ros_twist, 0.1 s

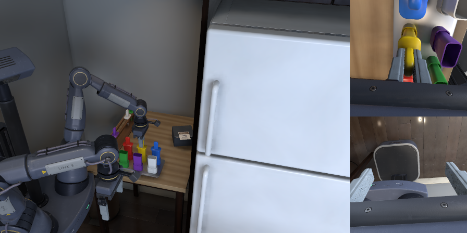R 417 -157 331, 0 0 -100, 0 -100 0, 110. L 327 414 125, 0 1 -100, -2 -100 -1, 12. Base. Camera 743 -785 1114, -17 82 -54, 98 22 3

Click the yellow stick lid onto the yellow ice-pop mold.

right_twist: {linear: {x: 0.004, y: 0.003, z: -0.001}, angular: {x: 0.00, y: 0.00, z: 0.00}}
right_gripper: {position: 0.110}
left_twist: {linear: {x: 0.003, y: 0.003, z: 0.018}, angular: {x: 0.00, y: 0.00, z: 0.00}}
left_gripper: {position: 0.032}
cmd_vel: {linear: {x: 0.000, y: 0.000}, angular: {z: 0.00}}
